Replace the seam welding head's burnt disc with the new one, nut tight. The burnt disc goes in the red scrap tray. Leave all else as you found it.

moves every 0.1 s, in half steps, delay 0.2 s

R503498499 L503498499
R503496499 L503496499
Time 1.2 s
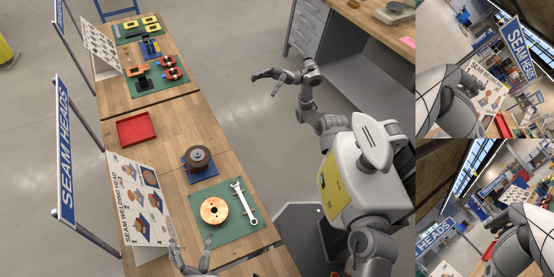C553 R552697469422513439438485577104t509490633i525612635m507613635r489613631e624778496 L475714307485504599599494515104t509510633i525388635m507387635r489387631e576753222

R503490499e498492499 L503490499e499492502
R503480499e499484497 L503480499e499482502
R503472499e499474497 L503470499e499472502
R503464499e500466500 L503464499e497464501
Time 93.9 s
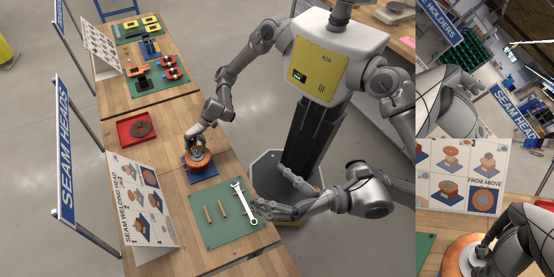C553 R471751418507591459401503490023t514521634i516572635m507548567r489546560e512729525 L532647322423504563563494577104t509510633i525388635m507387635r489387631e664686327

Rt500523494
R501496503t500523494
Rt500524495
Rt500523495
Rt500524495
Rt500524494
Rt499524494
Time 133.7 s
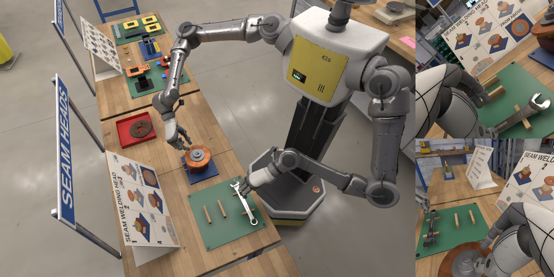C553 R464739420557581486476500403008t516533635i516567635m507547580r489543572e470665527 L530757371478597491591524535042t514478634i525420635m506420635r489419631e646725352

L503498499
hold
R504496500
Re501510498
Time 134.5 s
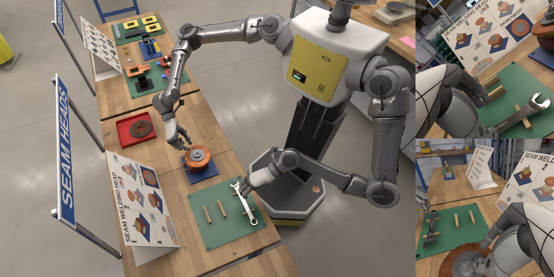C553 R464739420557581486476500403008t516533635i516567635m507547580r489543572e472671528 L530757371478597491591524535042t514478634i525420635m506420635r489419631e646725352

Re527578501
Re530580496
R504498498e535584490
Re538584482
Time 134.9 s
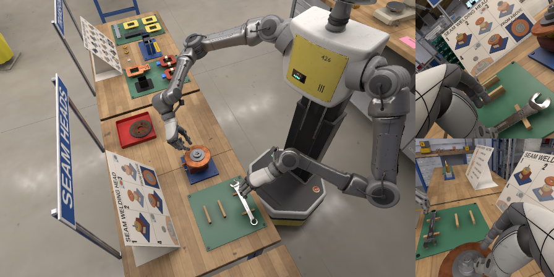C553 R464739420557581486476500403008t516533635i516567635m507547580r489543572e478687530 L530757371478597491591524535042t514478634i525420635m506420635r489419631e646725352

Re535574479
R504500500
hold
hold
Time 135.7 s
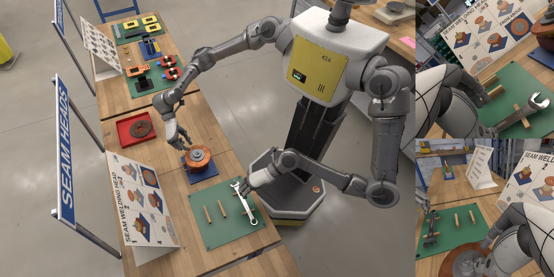C553 R464739420557581486476500403008t516533635i516567635m507547580r489543572e484700528 L529759371480598494591521536040t514477634i525421635m506421635r489421631e645724351

L483532490516500484500t500493499i500505500m500503500
L484530491513500485500t499505501i500499501m500501501e463484484
L488534493511500488500
L492536493509500492500
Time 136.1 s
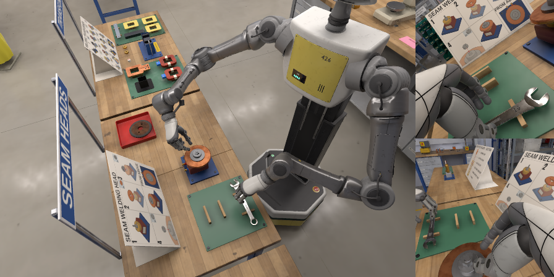C553 R464739420557581486476500403008t516533635i516567635m507547580r489543572e484700528 L526766369492600504593506537030t515471633i525425635m506424635r489423631e638722349

L496534495
L499528497501500498500
L502522501
L502516501
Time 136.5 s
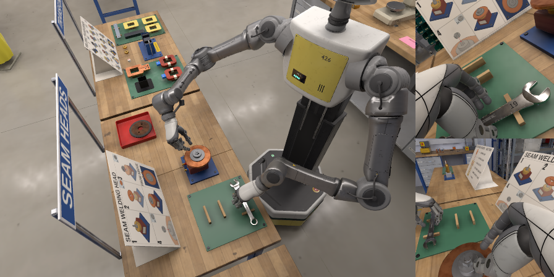C553 R464739420557581486476500403008t516533635i516567635m507547580r489543572e484700528 L524773368496600508593501537036t514475634i525423636m506424636r489423631e636722349

hold
L503502499
hold
hold
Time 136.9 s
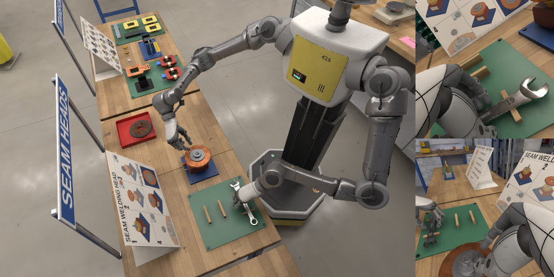C553 R464739420557581486476500403008t516533635i516567635m507547580r489543572e484700528 L524776368496600508593500537036t514475634i525423636m506424636r489423631e636723350

Lt500498500i500503500m500502500r500502500
Lt501495500i500506500m500505500r500505500
Li500506500m500505500r500505500
Lt501496500i500507500m500506500r500505500
Lt501496500i500507500m500506500r500505500
Li500507499m500506499r500505500
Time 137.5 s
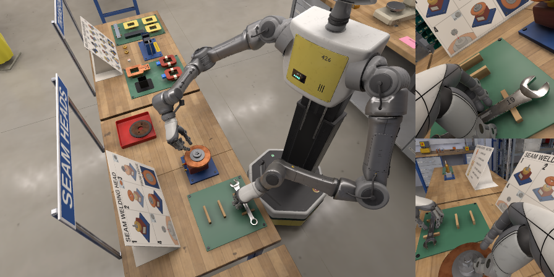C553 R464739420557581486476500403008t516533635i516567635m507547580r489543572e484700528 L524776368496600508593501537027t515472634i525428636m506428636r489427631e636723350

Lt501496500i500507499m500506499r500505500
Lt501496500i500501500m500505500r500505500
Lt500499500i500501500m500499500r500506500
Lt501492498i499504498m500501499r500506500
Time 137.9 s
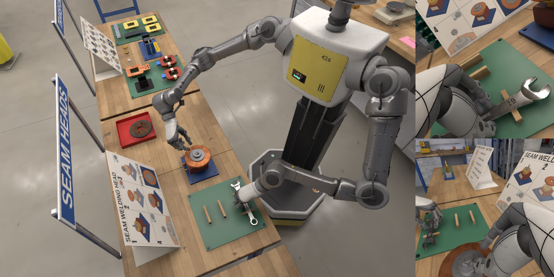C553 R464739420557581486476500403008t516533635i516567635m507547580r489543572e484700528 L524776368496600508593501537018t515469634i525435636m506434635r489433631e636723350

Lt501484495i499509497m500503498r500503499
Lt502478493i498511496m500505498r500504499
Lt502480493
Lt502480494i498512496m500505499
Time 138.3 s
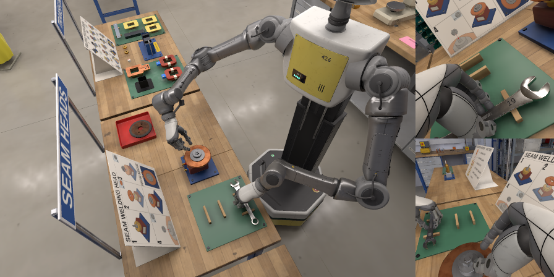C553 R464739420557581486476500403008t516533635i516567635m507547580r489543572e484700528 L524776368496600508593501537016t515468634i525436635m506435635r489436632e636723350

Lt502480494m500505498r500504498
Lt502481494r500505498
Lt502480494
L502496501t502480494r500503499
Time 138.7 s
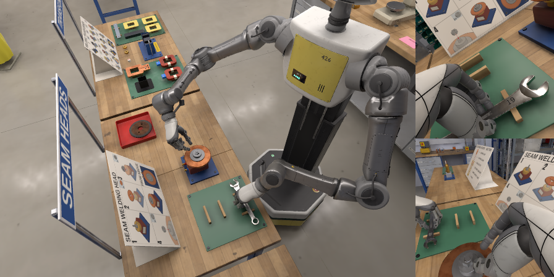C553 R464739420557581486476500403008t516533635i516567635m507547580r489543572e484700528 L524776368496600508593501537015t516467634i525436635m507436635r489436632e636723350

L503488502t502480494
L503476502502500501500t502480494
L503458499t501480494
L502442501t501480494e489476475
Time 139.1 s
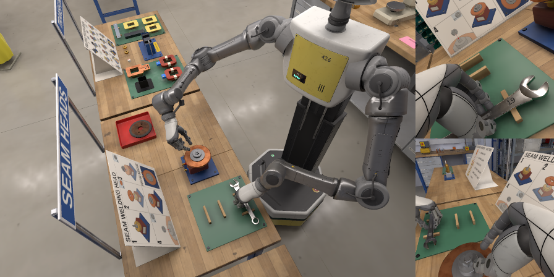C553 R464739420557581486476500403008t516533635i516567635m507547580r489543572e484700528 L524774368496600508593500537015t516467634i525436635m507436635r489437632e636723350

L498422508500498500500t501480494
L495412518500492500500t501480494
L487416534500480500500t501480493
L481430554500472500500t501480493
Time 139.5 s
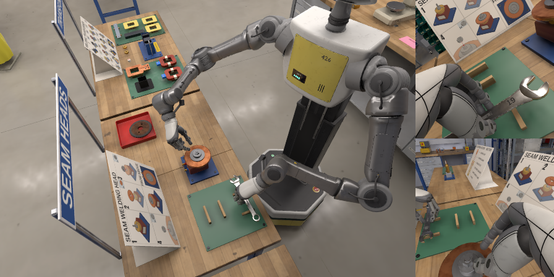C553 R464739420557581486476500403008t516533635i516567635m507547580r489543572e484700528 L524764369496600509593501538015t516467634i525436635m507436635r489437632e634719346

L475446564500466500500t501480493
L473462568498464499500t501480494e417526556
L473472568497464501500t501480494e416524563
L473474568497466501500t501480494e418520566
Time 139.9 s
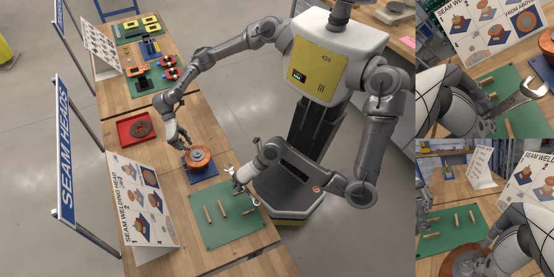C553 R464739420557581486476500403008t516533635i516567635m507547580r489543572e484700528 L519748380493599508582501557015t516467634i525436636m507436635r489437632e619724355

L471480564499470502500t501480494e421516570
L464486560500472500500t501480494e425508568
L458494550498478499500t501480494e430500559
L457500540498486499500t501480493e441494547
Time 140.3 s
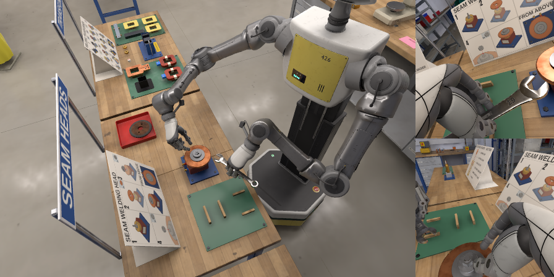C553 R464739420557581486476500403008t516533635i516567635m507547580r489543572e484700528 L514744392491599505569502573015t516467634i525436635m507436635r489437632e607727366

R503498499 L461508528499492502500t501480493r500504498e458494534
L466510520t501480493e469492522
L475508511t501480494
L483504506t501480494r500502499
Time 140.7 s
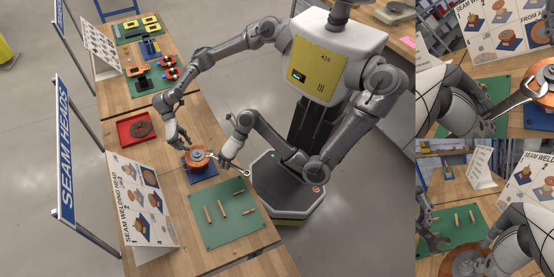C553 R464739420557581486476500403008t516533635i516567635m507547580r489543572e484700528 L504745400491600503559503581015t516467634i525436636m507436635r489437632e595727376

L492502502t501480494
Lt501480494m499504499
Lt501480494
Lt501480493
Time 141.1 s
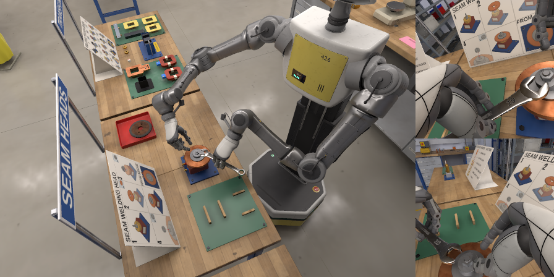C553 R464739420557581486476500403008t516533635i516567635m507547580r489543572e484700528 L500747402491599503559503581015t516467634i525436635m507436635r489436631e592726378

Lt501480493
R507500499 L500500500t500480493
R510502499500502500500 L497504501499498502500t500480494
R513504498500504500500 L497506501498498503500t500480494
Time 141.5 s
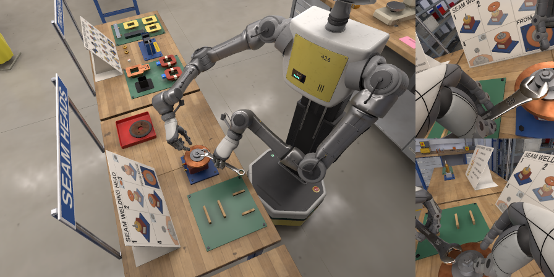C553 R464739420557581486476500403008t516533635i516567635m507547580r489543572e484700528 L500747402490599503559503581015t516467634i525436636m506436635r489436631e592726378

R513504498500504500500 L497506501498500503500t500480494
R513504498499504502500 L495504501498500503500t500480494
R513504498 L494502503t500480494
R513504498500504500500 L494500503t500480494
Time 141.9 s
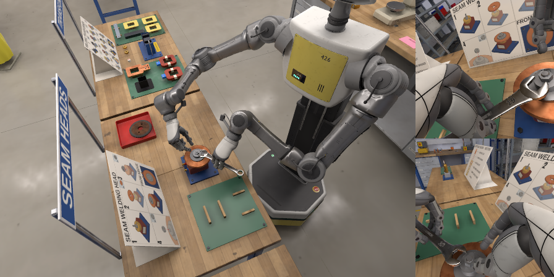C553 R466741419557581484474500403008t516533635i516567635m507547580r489543572e485701529 L498749402489599502559505581015t516467634i525436636m506436635r489436631e592726379

R513504498 L493500505499500502500t500480493
R513504498500504500500 L491498504t500480493
R513504498 L491498504t500480493
R513504498500504500500 L492498502t500480494m500505498
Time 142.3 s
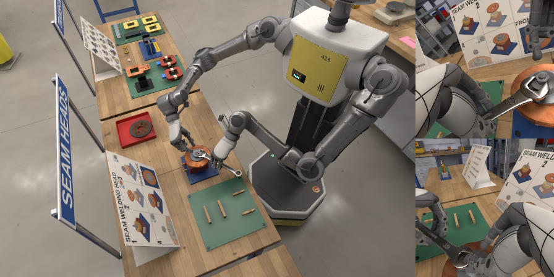C553 R467742419556581483472500404008t516533635i516567635m507547580r489543572e486702530 L496749403488599502558506581015t516467634i525436636m506436635r489436631e591726380

R512504500 L494498503t500480494
R513504498500504500500 L494496503t499480494
R511504497 L495496504t499480493
R511504497500504500500 L496498502t499480493
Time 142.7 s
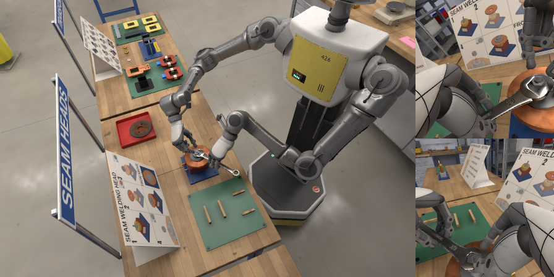C553 R469743418556581482469500405008t516533635i516567635m507547580r489543572e487703531 L494749404488599501558506581015t516467634i525436636m506436635r489436631e589725381

R510506499 L496498502t499480493
R507508499 Lt499480494
R504510500501500503500 Lt499480494
R502510501 Lt499480494
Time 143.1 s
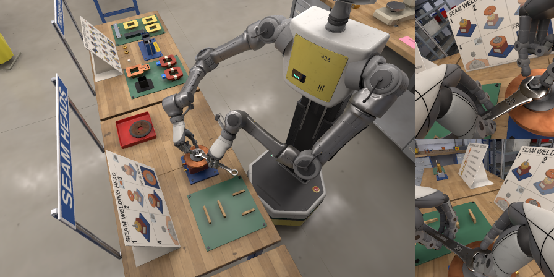C553 R471745418556581480467500406008t516533635i516567635m507547580r489543572e489705531 L492749404487599501558506581015t516467634i525436636m506436635r489436631e588725382

R504506500 Lt499480494
R504506500500500500500 Lt499480494
R503506499 Lt499481494
Lt499481494
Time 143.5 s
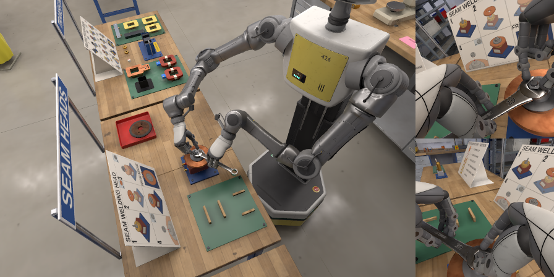C553 R471746418555581481467500406007t516534634i516567635m507547580r489543572e489705531 L492749405487599501558506581015t516467634i525436636m506436635r489436631e588725382

Lt499481494
R503508499 L503498499502498497500t499490497i499506498m500502499r500501500
R502512501 L503500499506496490500t500499500i500500501m500501500r500501500
R503514502 L502500497508496491500t500501500i500499500m500499500r500499500
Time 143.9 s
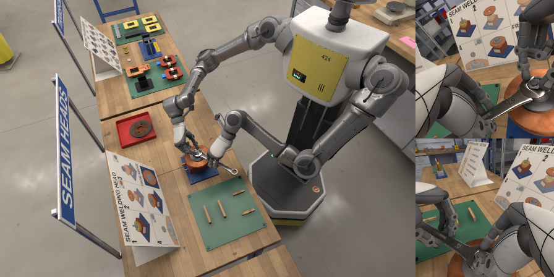C553 R471746418555581481467500406008t516533634i516567635m507547580r489543572e489705531 L492749405488599502558505581015t516467634i525436636m506436635r489436631e588724382

L499498493
R503514499500506500500 L494498487501506498500t500501500i500499499m500499500r500498500
R503514502500518500500 L487498479500518500500m500498500e497486468
R505514503499528502500t500499500 L482498476500526500500t500500499i500498500r500498500e501482457
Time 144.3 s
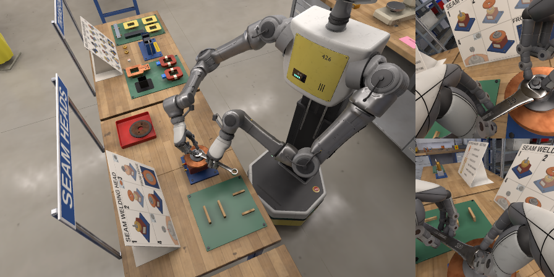C553 R471746418555581480466500406007t516534634i516567635m507547580r489543572e489705531 L492749404493600505558500581019t515470635i525435636m506435635r488435631e586724382

R507514504499530502500 L482498476500530500500
R505514503499530502500 L481498480500530500500
R505514503499530502500t500499501i500501500 L480498482502530501500t501496499
R507512504499530502500 L479498481501530503500t501495499
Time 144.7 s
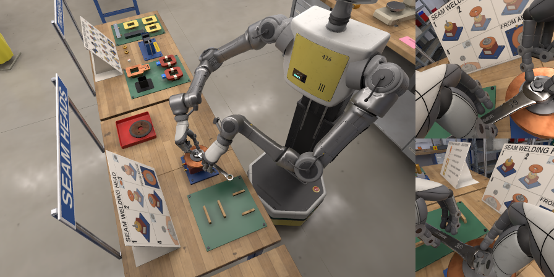C553 R471746418551581471449501414007t516534634i517567635m507547580r489543572e493708535 L489749400495600506571500570024t515473634i525433636m506433635r488433631e586721376

R508512502497530501500 L478498483501532503500t501494499
R506514501497530501500 L477498484502530501500t501494499
R506514501499530502500 L477496487502530501500
R506514501499532502500t500498500 L477496487499530502500t501495500e493472468
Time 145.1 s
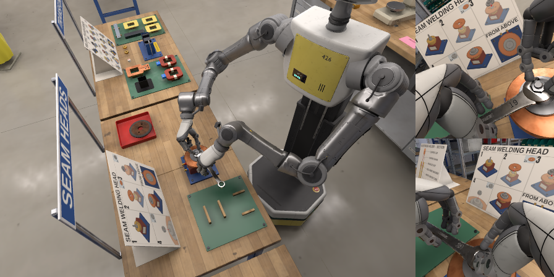C553 R472746418543581460432500427008t516534634i517568635m507547580r489543572e500714538 L484750397496600507585500553023t515472634i525433636m506433635r488433631e587717369

R506514501500532500500 L476498489499530502500t501494500
R506514501500530500500 L474498490502530501500
R506512501499530502500t500498501 L473498491502530501500t501494499
R506512501501532503500 L473498494502530501500
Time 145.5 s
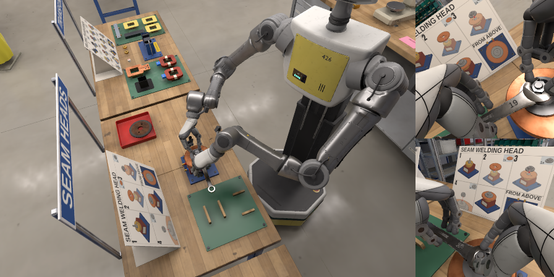C553 R472746419534581452417500444008t516534634i517568635m507547580r489543572e510723537 L479749395498600508594500533022t515471635i525433636m506433635r488433631e585712364

R506512501501532503500 L474498497502530501500
R503512502499524502500 L479498497501524503500
R503512502500512500500 Lt501494498
R503512499
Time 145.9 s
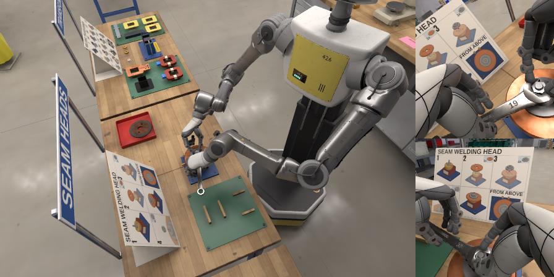C553 R472746419521581445407500464007t516534634i517568635m507547580r489543572e523733532 L473749394499600509599500510024t515473635i525433636m506433635r488433631e582706360

L498500499500500500500t502491498
Lt502491498
Lt502491498
Lt502491498
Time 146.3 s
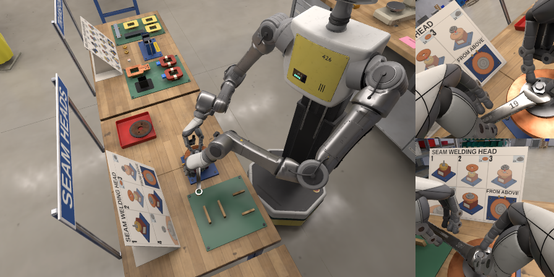C553 R472746419520581445406500465007t516534634i517568635m507547580r489543572e524734531 L473749394499600509600500509023t515472634i525433636m506433635r488433631e581705360

Rt499496501 Lt502491498
hold
L502498501t501495499i500495500m500495500r500495500
L506500501t501497499i500493500m500493500r500492500
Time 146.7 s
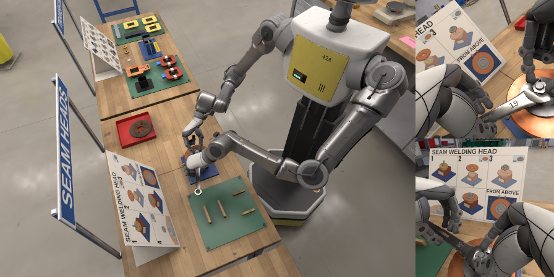C553 R472746419521581445406500465007t516534634i517568635m507547580r489543572e524734531 L473749394499600509600500509022t515471634i525433636m506433635r488433631e581705360

L508500502r500493500
R500512500501498503500 L511502501t500499499
Rt499496502 L511502501t500501500
R502512501502498501500 L511502501t499504501
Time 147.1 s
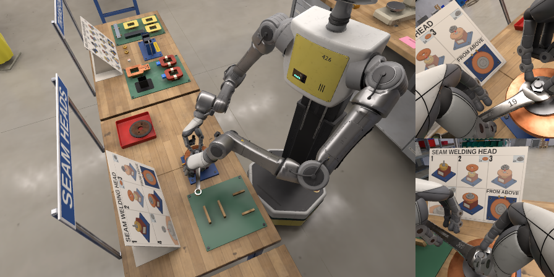C553 R472746419521581445406500465008t516534634i517568635m507547580r489543572e524734531 L474749394499600509600500509026t515469633i525426636m506426635r488426631e582706359

L509500500
hold
hold
Rt499495500 L500498500
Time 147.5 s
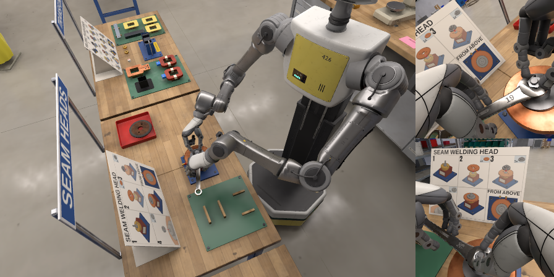C553 R472746419521581445407500464007t516534635i517568635m507547580r489543572e523733531 L476750394499600509600500509030t515472634i525426636m506426635r488425631e584707359

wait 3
Rt499495501
hold
Lt500497500i500505500m500504500r500504500
Lt501495500i500506500m500505500r500505500
Li500506500m500505500r500505500
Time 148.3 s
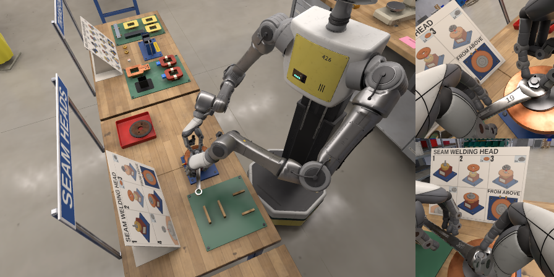C553 R472746419521581445407500464008t516534634i517568635m507547580r489543572e523733531 L476750394499600509600500509030t515472634i525426636m506426635r488425631e584707359

Lt501496501m500506500r500506500
Lt500497500i500501499m500506499r500506500
R503512499 Lt501496500m500506499r500506500
Lt500498499i500502499m500501499r500501500
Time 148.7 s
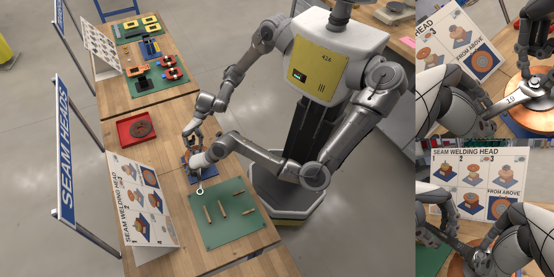C553 R472746419521581445407500464008t516534634i517568635m507547580r489543572e523733531 L476750394499600509600500509019t516467635i525432636m506432636r488432632e584707359

Lt501492498i500505499m500502499r500502499
Rt499495501 Lt501485495i499508498m500503498r500503499
Lt502481494i499509498m500505498
Lt502482494
Lt501483495r500504498
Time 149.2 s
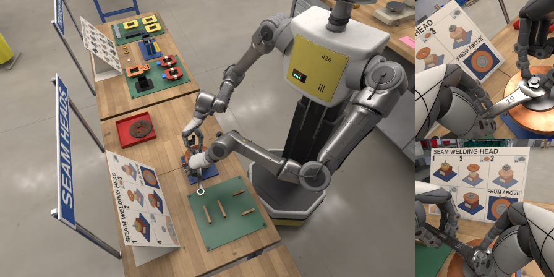C553 R472746419521581445407500464008t516534634i517568635m507547580r489543572e523733531 L476750394499600509600500509015t516465634i525434635m506434635r488434632e584707359

Lt501483495i499509497
Lt501483495
Lt501483494r501503499
R502508501t499492501i500503500 Lt501483494
R502502501t498491501 Lt501483494
R503494499 Lt501483495
R504486500 Lt501483495
R502478508t500501500 L506496497t501483495
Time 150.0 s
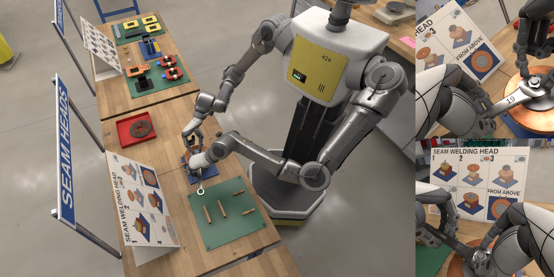C553 R472746419521581446407500464012t515530634i517570635m507547580r489543572e523733531 L476750394499600509600500509015t516465634i525434635m506434635r489434631e584707359

R495474520t501505499 L510494487t501483495
R494478522500496500500 L511494481t501483495
R496488511500490500500 L512496479t501483495
R495496501500484500500t500502500 L511496481t501483495
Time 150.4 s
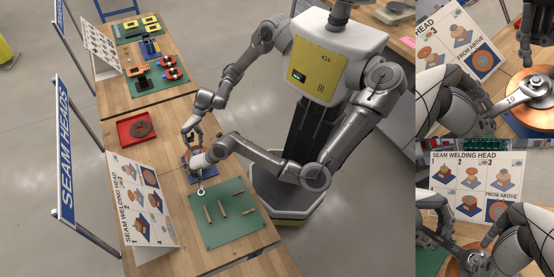C553 R471742421521581445407500464014t515529634i517570635m507547580r489543572e522732533 L476750392499600509600500509015t516465634i525434635m506434635r489434631e584707358

R495496497500480500500 L511496481t501483494
R493496496500474500500 L517496487500492500500t501483494
R494496494500468500500 L529498498500478500500t501483494
R493494496500464500500 L536496509500468500500t501483495e518526513
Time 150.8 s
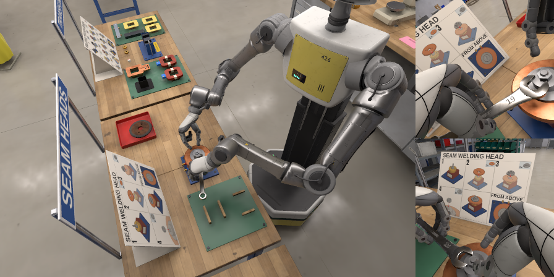C553 R470741422528581449412500453012t515531634i517570635m507547580r489543572e516728537 L478749388499600509600500510015t516465634i525434635m506434635r489434631e587706355

R493494496500464500500 L539494513500466500500t501483495e516528516
R491494495500464500500 L539496516500466500500t501483495e513528521
R492494493500464500500 L538498517500464500500t501483495
R491494495500464500500 L535496520500464500500t501483495m500504499
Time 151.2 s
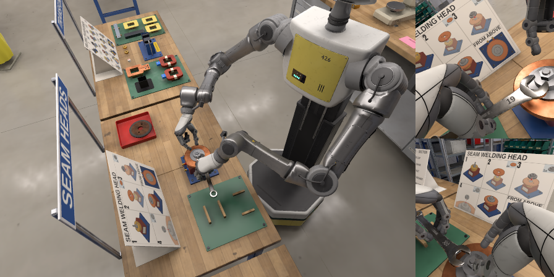C553 R468741421540581457427500432012t515531634i517570635m507547580r489543572e504717540 L485749390497600509595500531015t516465634i525434635m506434635r489434631e591712357

R491494495500464500500 L533496523498466499500t501483495
R492494493498464499500 L532496525498466499500t501483495
R492494493500466500500 L531498527499466497500t501483494
R494494494500468500500 L532498529501466498500t501483494
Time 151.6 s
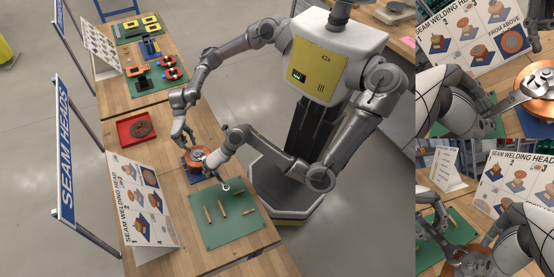C553 R466740420551581470450500414012t515531634i517570635m507547580r489543572e492705537 L492748394494600507582501557015t516465634i525434635m506434635r489434631e594720366

R495492493500470500500 L529496530500466500500t501483494e487518543
R497494494500472500500 L526496531498464499500t501483495e483516546
R497494494500476500500 L523496532498464499500t501483495e480514551
R498494496500480500500 L521496535498466499500t501483495r499503499e482512556
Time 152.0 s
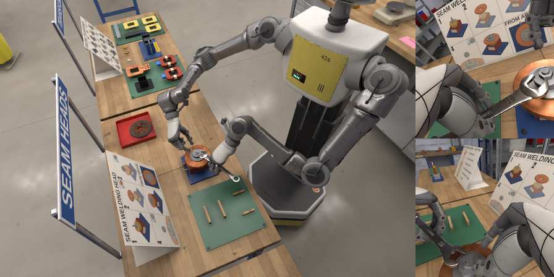C553 R465739419555581481468500405012t515531634i517570635m507547580r489543572e487702532 L497748399493600506568500574015t516465634i525434635m506434636r489434631e593724372

R499496497502484501500 L519496539498466499500t501483495e481510558
R499496497502488501500 L514496531500472500500t501483495
R501498498500490500500 L509498517t501483495
Lt501483495
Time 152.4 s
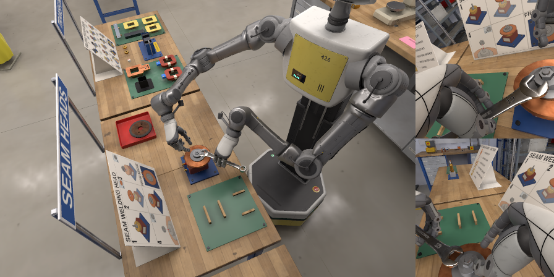C553 R464739419558581489482500402012t515531634i517570635m507547580r489543572e483700524 L501748407492600504545500589015t516465634i525434635m506434636r488434631e590727386

R504498498 Lt501483495
Lt501483495
Lt501483495i498510497
Lt501483495
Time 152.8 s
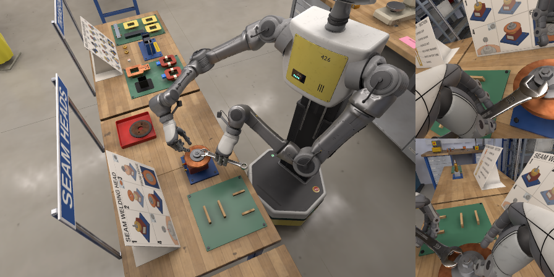C553 R464739419558581491485500401012t515531634i517570635m507547580r489543572e483700523 L502748407492600504544500590015t516465634i525434635m506434636r488434631e590727386

R504500500t500502500i499497500 L500498500t501483495
R507502499t500506499i500494499m500500499r500500499 L498502499t501483494r501502499
R512504500t500501500i499500500m500499500r500501500 L496504500501500503500t501483494
R513504501t500503499i500497499 L496504500t501483494
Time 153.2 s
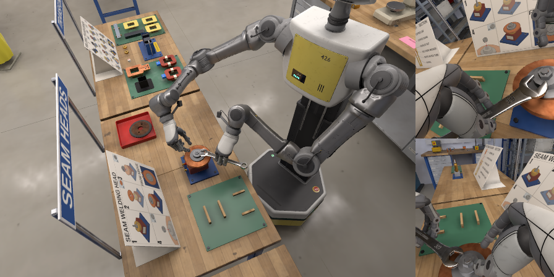C553 R464739419558581491484500401010t516532634i516569635m507547580r489543572e483700523 L501748407492600504544500590015t516465634i524434635m506434636r488434631e589727386

R514506499t500499501i500501501 L496502500501502503500t501484494
R513506498 L493498501501502503500t501484495
R513504498r500499500 L493498501t501484495r500502500
R512504500 L492498502t501484495
